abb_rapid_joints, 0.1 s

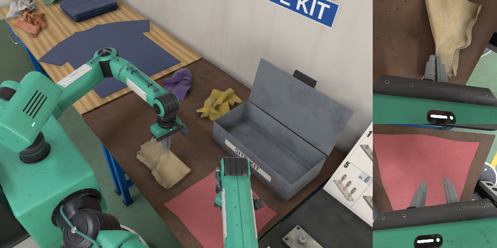R joints 118 73 -113 124 -81 90 -55, 451 -364 108, -1 -1 -100, -97 -24 1, 35. L joints 93 20 -88 109 98 -91 -1, 466 -6 84, -8 0 -100, -100 1 8, 2. Torso joints 505. Base. Camera 49 -682 1012, 43 56 -71, 78 -62 -2
T_ROB_R: MoveAbsJ [118.4,73.1,-113.2,123.7,-80.9,89.7,-55.1], vmax, fine, tool0;
T_ROB_R: g_MoveTo 34.8;
T_ROB_L: MoveAbsJ [92.6,19.6,-88.4,108.6,97.6,-91.4,-1.4], vmax, fine, tool0;
T_ROB_L: g_MoveTo 1.9;
Set_torso [504.6];
Set_base [0.0,0.0,0.0];

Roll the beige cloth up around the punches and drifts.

T_ROB_L: MoveAbsJ [93.3,19.3,-87.2,105.3,99.8,-93.1,-4.2], vmax, fine, tool0;
T_ROB_L: g_MoveTo 0.6;
